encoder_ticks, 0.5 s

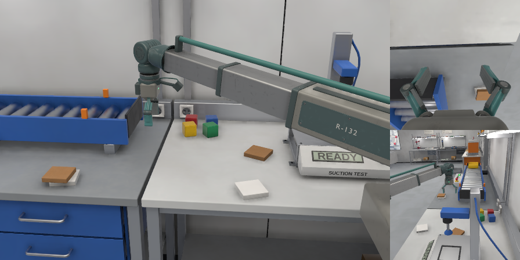R joints 37 96 197 189 0 -96 -37, 718 -513 160, 0 0 -100, 0 100 0, 96. Torso joints 662. Camera 461 701 625, 9 -92 -38, -100 -9 0
2474,3138,197,189,2045,956,1622,96,662

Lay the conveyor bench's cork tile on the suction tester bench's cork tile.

2383,3110,226,218,2048,986,1712,96,662
